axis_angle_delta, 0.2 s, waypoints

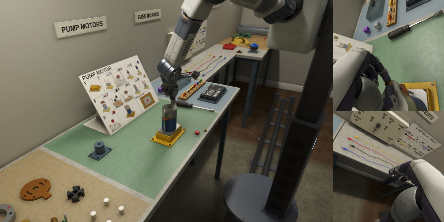R 304 -469 497, 0 0 -100, 100 0 0, 96, tips 15 -12 123, 21 106 124, 4 106 125, -13 107 122, -28 104 102. L 343 478 147, 1 0 -100, -64 76 -1, 0, tips 18 -35 106, 19 -55 108, 7 -45 62, -10 -43 56, -22 -42 51. Camera -265 1165 608, 60 -64 -48, -73 -69 0

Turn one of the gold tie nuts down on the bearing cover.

right position: 0.1 0.0 -0.1; rotation: 0.18 0.14 0.98 0.2
left position: 0.0 -0.2 0.0; rotation: 0.00 0.00 -1.00 38.4; gripper: 0.1; thumb: 0.2 -1.5 -0.9; index: 0.3 1.4 -1.0; middle: 0.0 0.1 0.1; ring: 0.0 0.0 0.0; little: 0.0 0.0 0.0
